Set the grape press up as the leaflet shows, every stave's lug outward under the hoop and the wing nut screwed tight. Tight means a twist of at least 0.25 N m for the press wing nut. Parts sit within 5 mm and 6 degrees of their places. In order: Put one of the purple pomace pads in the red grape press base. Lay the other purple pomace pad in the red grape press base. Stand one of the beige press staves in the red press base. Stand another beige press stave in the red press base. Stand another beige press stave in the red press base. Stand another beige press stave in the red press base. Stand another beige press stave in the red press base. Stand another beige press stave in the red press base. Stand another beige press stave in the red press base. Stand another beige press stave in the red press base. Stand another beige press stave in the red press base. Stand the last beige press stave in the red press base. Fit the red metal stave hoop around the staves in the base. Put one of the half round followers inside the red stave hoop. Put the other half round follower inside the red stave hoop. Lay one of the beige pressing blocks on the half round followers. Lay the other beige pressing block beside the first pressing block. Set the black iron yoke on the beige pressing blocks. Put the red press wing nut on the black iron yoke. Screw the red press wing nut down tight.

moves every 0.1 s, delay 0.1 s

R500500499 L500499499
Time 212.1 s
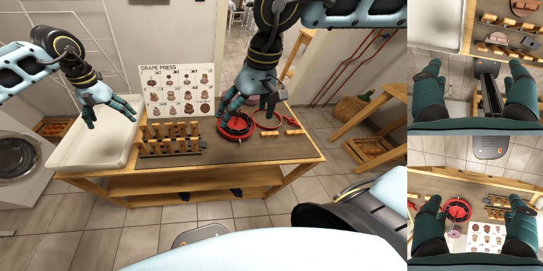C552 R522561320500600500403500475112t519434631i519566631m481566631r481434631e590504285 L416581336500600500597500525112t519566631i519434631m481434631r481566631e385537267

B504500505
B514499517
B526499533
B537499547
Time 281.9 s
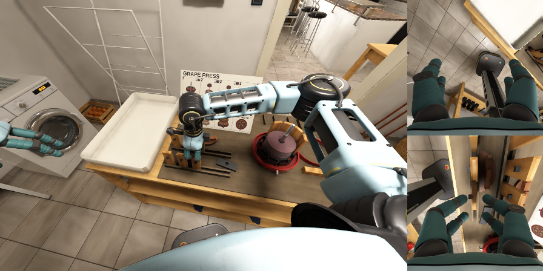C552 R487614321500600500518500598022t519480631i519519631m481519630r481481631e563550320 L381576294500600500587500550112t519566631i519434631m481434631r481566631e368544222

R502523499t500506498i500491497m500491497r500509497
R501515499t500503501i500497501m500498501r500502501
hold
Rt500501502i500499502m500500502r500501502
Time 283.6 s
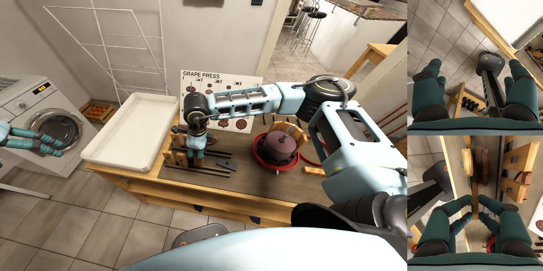C552 R493609323500600500533500594006t519488630i519511631m481512631r481489631e572547318 L381576294500600500587500550112t519566631i519434631m481434631r481566631e368544222

R572475533500557500500e560489473
R576479535500561500500
R577480536500562500500
R577480536499562499500
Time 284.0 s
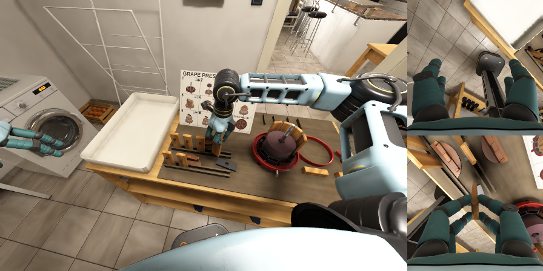C552 R515601334499600500583500556006t519488630i519511631m481512631r481489631e590544308 L381576294500600500587500550112t519566631i519434631m481434631r481566631e368544222

R577480536499562499500
R578480536500562499500
R578481535500562499500
R576482534500560499500
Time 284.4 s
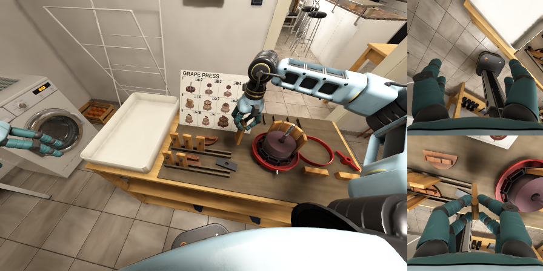C552 R540594347499600500599501490006t519488630i519511631m481512631r481489631e602544298 L381576294500600500587500550112t519566631i519434631m481434631r481566631e368544222

R568489530500554499500
R557497526500546499500
R540506518500532499500
R524511510500519499500
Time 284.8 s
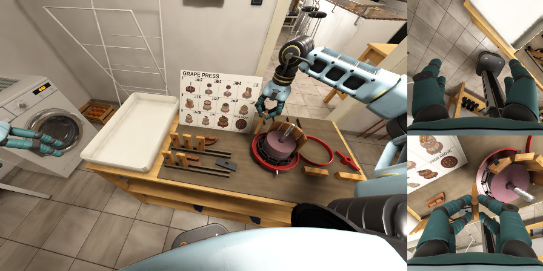C552 R561591357499600500577501436006t519488630i519511631m481512631r481489631e605545294 L381576294500600500587500550112t519566631i519434631m481434631r481566631e367544222

R511510504501509499500
R504506501501504499500
hold
hold
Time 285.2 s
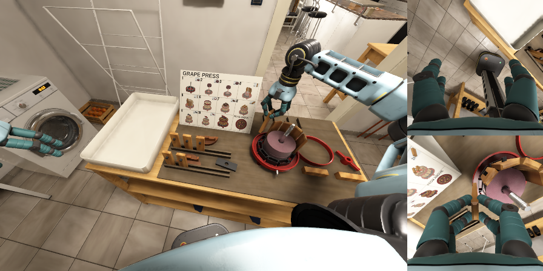C552 R565594359500600500568500427006t519488630i519511631m481512631r481489631e606546293 L381576294500600500587500550112t519566631i519434631m481434631r481566631e368544222

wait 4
R500499498
hold
hold
hold
R505505493499501500500
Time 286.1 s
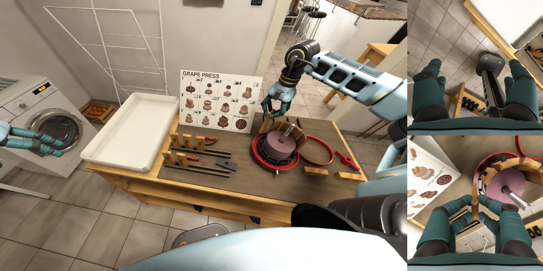C552 R565594358500600500568500427006t519488630i519511631m481512631r481489631e606546293 L381576294500600500587500550112t519566631i519434631m481434631r481566631e368544222

R509511488499502500500
R511519487498502500500
R509523489
R505523493499501501500
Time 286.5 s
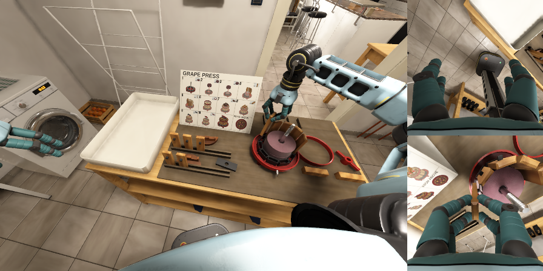C552 R568599355500600499567499426006t519488630i519511631m481512631r481489631e608547290 L381576294500600500587500550112t519566631i519434631m481434631r481566631e368544222

R502521496
R500521498
R500521499
R500519498e499500502 Le500501501
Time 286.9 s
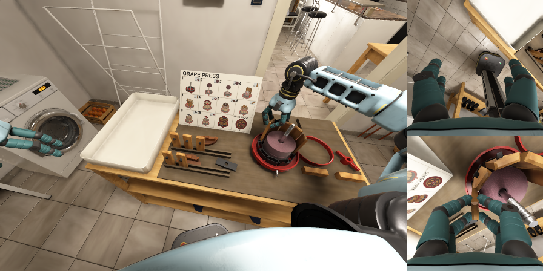C552 R568606354499600498566499425006t519488630i519511631m481512631r481489631e608549290 L381576294500600500587500550112t519566631i519434631m481434631r481566631e368544222

R500516499
hold
R500505498t500511496i500482492m500482491r500518491
hold
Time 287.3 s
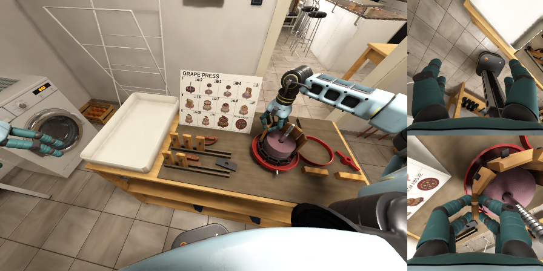C552 R568611355499600498566499425006t519488630i519511631m481512631r481489631e608549290 L381576294500600500587500550112t519566631i519434631m481434631r481566631e368544222

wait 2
R500500499500500500500t500508497i500486494m500486494r500514493
Rt500503499i500495498m500495498r500505498
Rt500499500i500501500m500501500r500499500
Rt500497500i500503500m500503500r500497500
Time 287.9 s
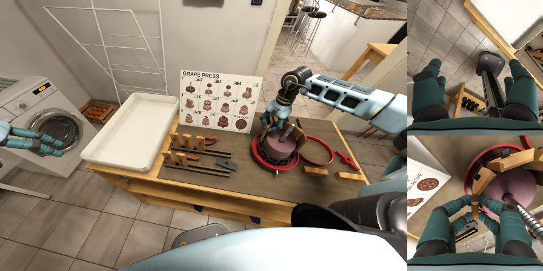C552 R568611355499600499566499425009t519487631i519512631m481513631r481488631e608549290 L381576294500600500587500550112t519566631i519434631m481434631r481566631e368544223

Rt500495500i500505500m500505500r500495500
Rt500492500i500509500m500508500r500491500
Rt500494500i500507500m500506500r500493500
hold
hold
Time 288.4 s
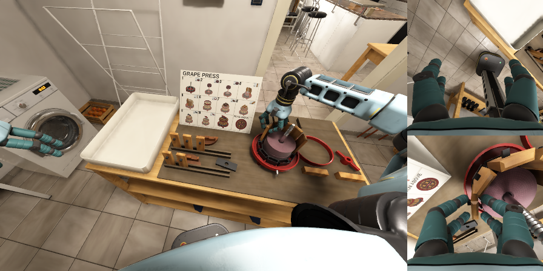C552 R568611354499600498566499425024t519480631i519520631m481520631r481480631e608549290 L381576294500600500587500550112t519566631i519434631m481434631r481566631e368544222

R500498499
R500496499
R499486499500501500500
R494476498500502500500
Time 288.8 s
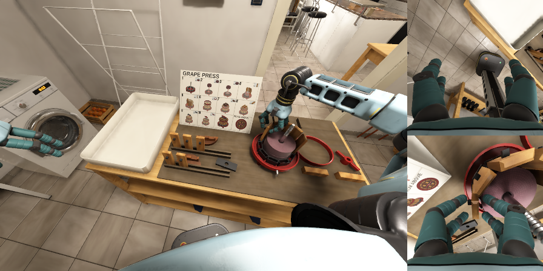C552 R568610354499600498566499425025t519479631i519521631m481521631r481479631e608548290 L381576294500600500587500550112t519566631i519434631m481434631r481566631e368544222

R477470496500508500500
R456472494500514500500
R436482492500521500500
R423492490500526499500
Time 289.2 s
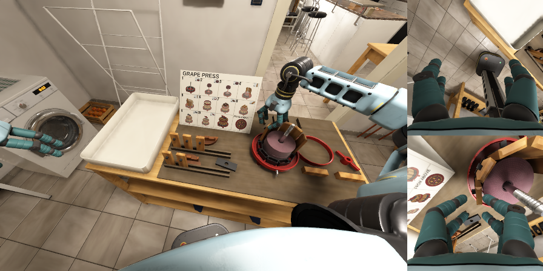C552 R559602354499600499559499419025t519479631i519521631m481521631r481479631e605547294 L381576294500600500587500550112t519566631i519434631m481434631r481566631e367544223

R416501489500528500500e464493538
R414505488501529500500e458493539
R414506488501529500500e451493539
R414506488501529500500 L501499498
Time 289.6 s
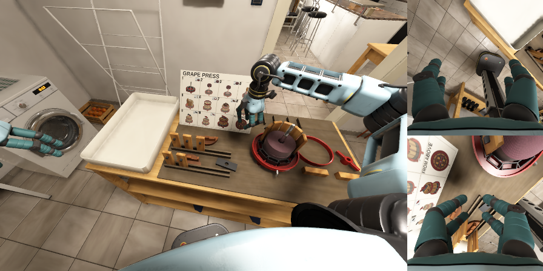C552 R529602350500600500526500404025t519479631i519521631m481521631r481479631e592544307 L381576294500600500587500550112t519566631i519434631m481434631r481566631e368544222

R414506488500529501500
R415508488500529501500
R425513489500525501500
R440519491501520501500
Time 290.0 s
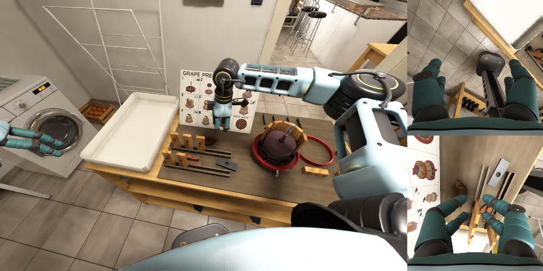C552 R504604347501600499498499400025t519479631i519521631m481521631r481479631e572544317 L381576294500600500587500550112t519566631i519434631m481434631r481566631e368544222

R461521494501513501500
R480519497501508501500
R493513499
R499508499
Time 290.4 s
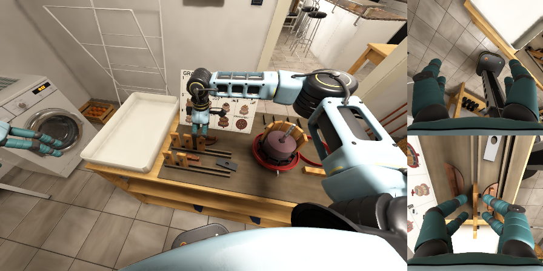C552 R491610345501600500483500401025t519479631i519521631m481521631r481479631e563547320 L381576294500600500587500550112t519566631i519434631m481434631r481566631e368544222

hold
hold
hold
hold
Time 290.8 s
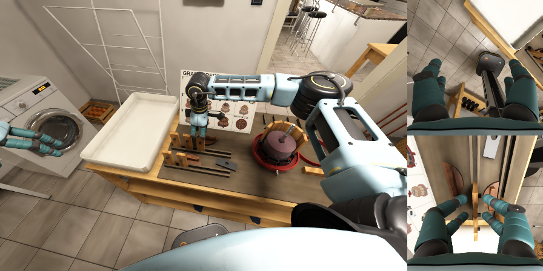C552 R491611345500600500482500402025t519479631i519521631m481521631r481479631e563547320 L381576294500600500587500550112t519566631i519434631m481434631r481566631e368544222

hold
hold
hold
R502499500
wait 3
R503511499
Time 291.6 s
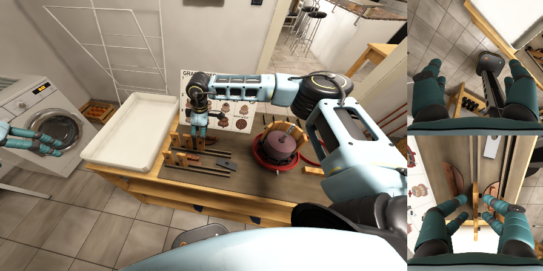C552 R491611345500600500482500402025t519479631i519521631m481521631r481479631e563547320 L381576294500600500587500550112t519566631i519434631m481434631r481566631e368544222

R503521499t500503500i500494499m500494499r500506499
R503526499t500502500i500498500m500498500r500502500
R502523499t500503499i500494498m500494498r500506498
R502515499t500503501i500497501m500497501r500503501
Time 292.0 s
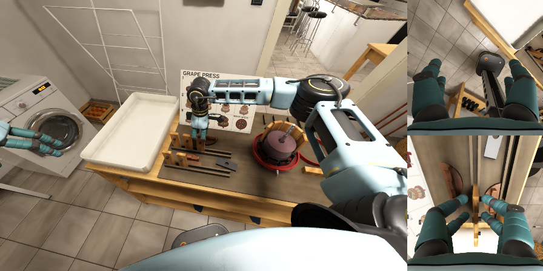C552 R491617346500600500482500402020t519481631i519518631m481518630r481482631e563550320 L381576294500600500587500550112t519566631i519434631m481434631r481566631e368544222

Rt500504501i500496501m500497501r500504501
R501502499t500503501m500498501
Rt500505500i500496500m500496500r500505500
Rt500506500i500494500m500495500r500506500
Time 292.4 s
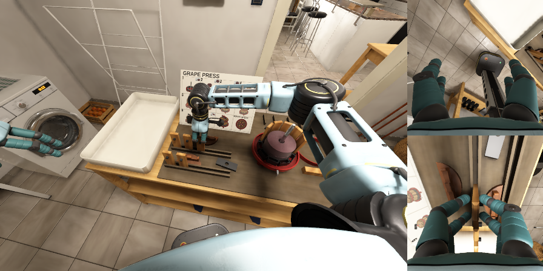C552 R492620345500600500482500402012t519486631i519514631m481514631r481486631e563551320 L381576294500600500587500550112t519566631i519434631m481434631r481566631e368544222

Rm500495500r500506500
Rt500502499i500496499m500496499r500504499
Rt500506497i500488495m500489495r500511495
Rt500511494i500481490m500482491r500518490
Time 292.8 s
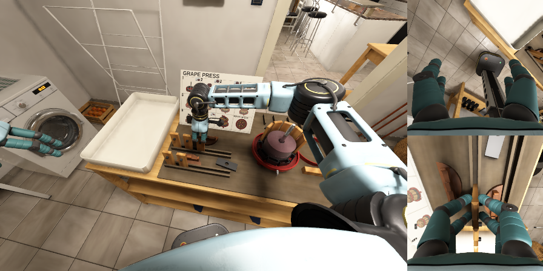C552 R491620345500600500482500402008t519488632i519512632m481513632r481488632e563551320 L381576294500600500587500550112t519566631i519434631m481434631r481566631e368544222

R502498499t500513494i500480490m500481490r500519490
R502488499t500512494i500481490
R505476498500499500500i500482491
R516464496500496500500
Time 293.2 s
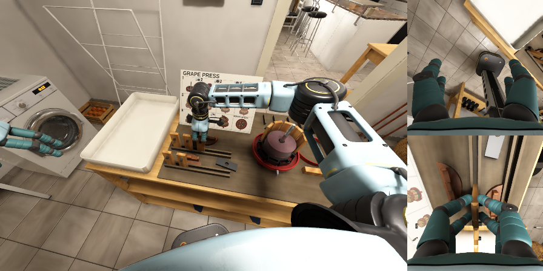C552 R492617345500600500482500402006t519489630i519511631m481512631r481489631e563550320 L381576294500600500587500550112t519566631i519434631m481434631r481566631e368544222

R532459493500492500500t500511495e531480492
R551460489500488500500e550481484
R567466486500484500500e560484476
R576471483499482500500
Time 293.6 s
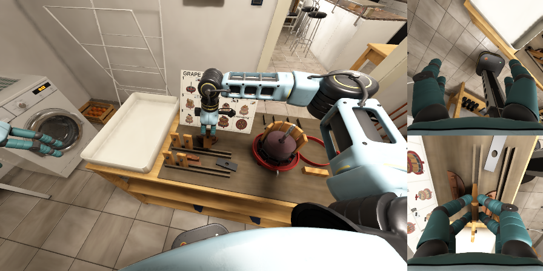C552 R505605343500600501494501400006t519489630i519511631m481512631r481489631e578544315 L381576294500600500587500550112t519566631i519434631m481434631r481566631e368544222

R579473483499480499500
R580474482499480499500
R580474483499480499500
R579474483499480499500
